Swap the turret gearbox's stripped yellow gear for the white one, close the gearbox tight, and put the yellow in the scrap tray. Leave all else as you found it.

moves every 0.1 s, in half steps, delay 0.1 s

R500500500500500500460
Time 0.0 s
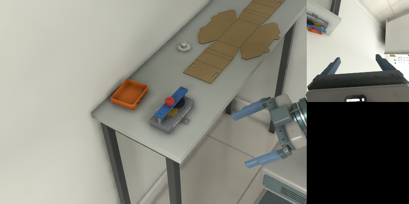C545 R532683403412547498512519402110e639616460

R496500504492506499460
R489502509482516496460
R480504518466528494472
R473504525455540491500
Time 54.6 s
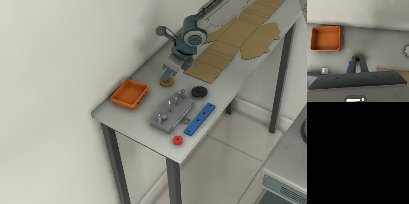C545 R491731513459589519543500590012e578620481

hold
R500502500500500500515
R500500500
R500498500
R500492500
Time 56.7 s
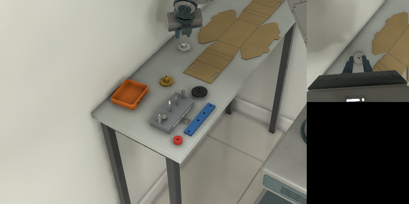C545 R508723556494589545599500513027e572624485

R500504500
hold
hold
hold
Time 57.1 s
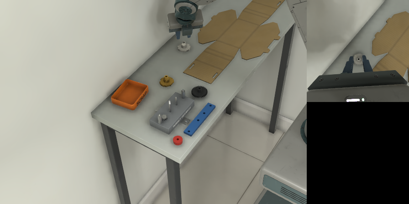C545 R508724556494589545599500513027e572624485

hold
R502516500500506500500
R504532500500510500500
R502538500
R500528500
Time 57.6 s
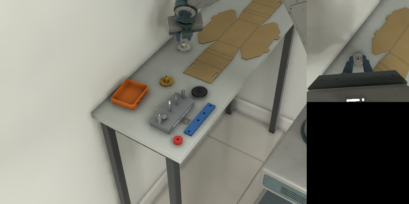C545 R508729556496589545600500509027e569626486

R500518500
R500508500
hold
hold
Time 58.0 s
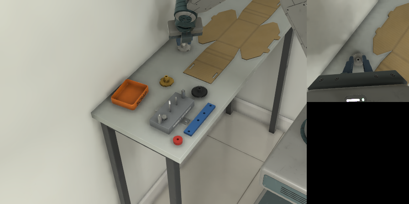C545 R508731556496589545600500509027e568627487

R500500500500500500473
hold
hold
hold
hold
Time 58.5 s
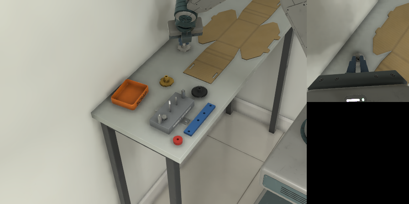C545 R508731556496589545600500509012e568627487

hold
R500482498
R500462496
R498442482500494500500
R494436463498488498500
R487440432494474495500
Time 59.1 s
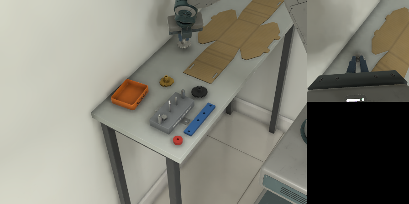C545 R508723554495589545599500511012e573623483

R482454404490460495500
R482470385490446495500
R481480379490436497500
R479486377492432499500
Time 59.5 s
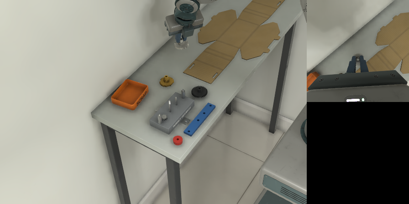C545 R504714534485592537591498541012e582617475

R479488375494430499500
R479488373496430502500
R479488375497430506500
R477488375501430508500
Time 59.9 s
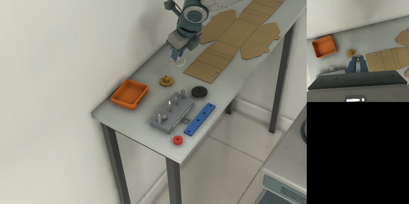C545 R500712509470593522561500579012e591614468

R479488377505434511500
R480488383505448509500
R483490396503462506500
R485498414502478504500
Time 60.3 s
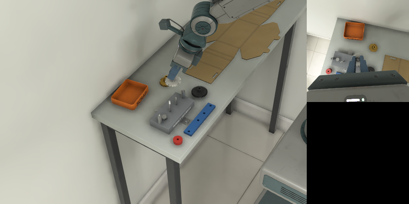C545 R495709484458590510524500597012e595612462

R489508436502488504500
R494512463500496502500
R496514483
hold
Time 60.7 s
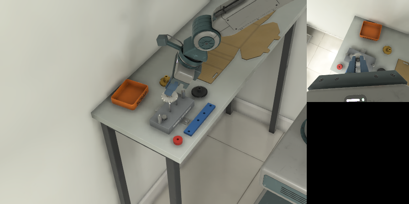C545 R493710473455589507516500599012e594612461

hold
R502500502
hold
hold
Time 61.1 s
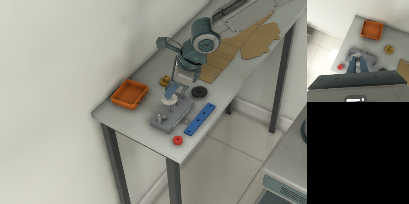C545 R493711472455589507516500599012e594613461

R500504500
R500508500
R500512500
R500512500
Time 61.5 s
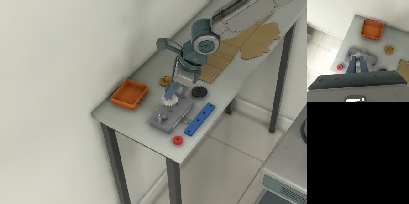C545 R493713472455589507516500599012e593613462

R500512500
R500512500
R500510500
R500510500
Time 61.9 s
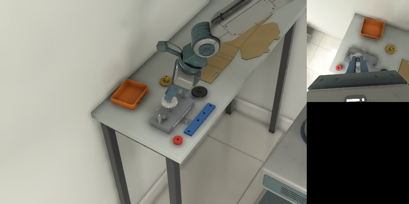C545 R493715473455589507516500599012e592613463

R500512500
R500512500
R500512500
R500516500
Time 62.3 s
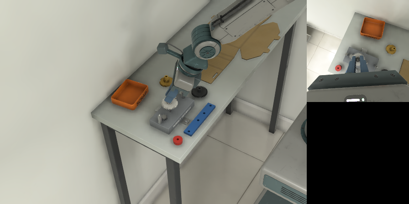C545 R493716472455589508516500599012e591613463

R500522500
R500526500
R498502500500500498500
R500502500
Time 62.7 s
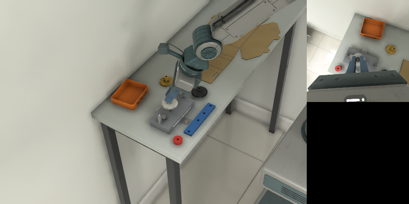C545 R493716473454588508516499599012e591613463

R498500500
hold
hold
hold
R502500500498500500500
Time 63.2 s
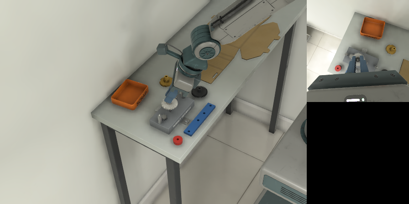C545 R492716473455589508516499599012e591613463

R502506500
R500510500
R500512500
R500512500
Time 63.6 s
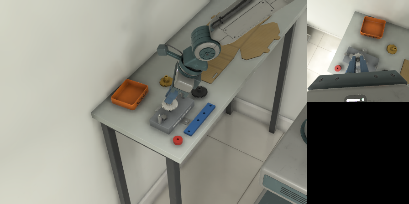C545 R492718473455589507516500599012e590613464

R502512500
R500512500
R500512500
R500512500
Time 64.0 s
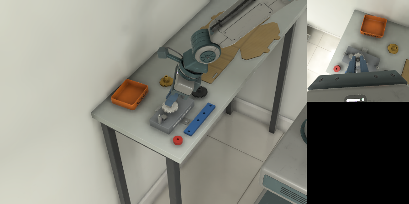C545 R492720473455589507516500599012e589614464

R500512500
R500512500
R500512500
R500512500
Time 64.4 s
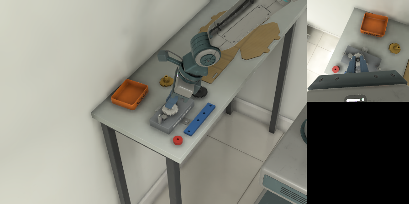C545 R493723473455589507516500599012e587614465

R500512500
R500510500
hold
hold
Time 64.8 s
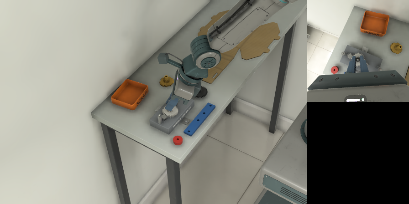C545 R492725473455589507516500599012e586615465

R500502500500500498515
hold
hold
hold
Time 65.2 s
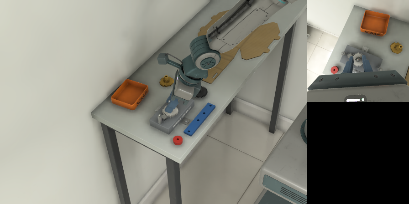C545 R492725473456589507516500599027e586615465

hold
R500498500
R500490500
R500474500
R502460500
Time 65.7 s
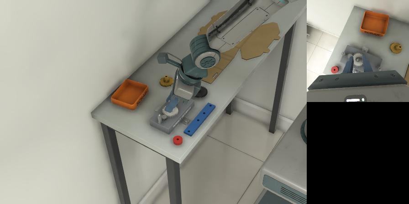C545 R492723473456589507516500599027e587614465

R504452502
R509456509
R522466524498504498500
R540478542499510494500
